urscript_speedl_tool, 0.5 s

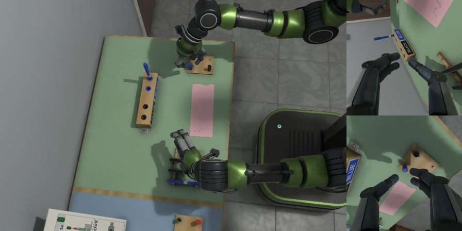R -32 1076 587, 0 100 0, 84 0 55, 23, tips 0 -21 146, 12 20 147, -12 20 146. L -79 1043 295, -47 40 78, -2 88 -47, 17, tips 0 18 145, 12 -17 147, -12 -17 146. Base. Camera 1145, -8 94 34, 100 9 0

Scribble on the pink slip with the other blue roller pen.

speedl(in_tool([0.000, 0.000, 0.000, 0.00, 0.00, 0.00]), a=5) # right
rq_move(207) # right
set_thumb([0.000, 0.000, 0.000]) # right
set_index([0.000, 0.000, 0.000]) # right
set_middle([0.000, 0.000, 0.000]) # right
speedl(in_tool([-0.002, 0.117, -0.112, -1.09, 0.46, 0.53]), a=5) # left
rq_move(219) # left
set_thumb([0.000, 0.000, 0.000]) # left
set_index([0.000, 0.000, 0.000]) # left
set_middle([0.000, 0.000, 0.000]) # left
set_base([0.000, 0.000, 0.000])
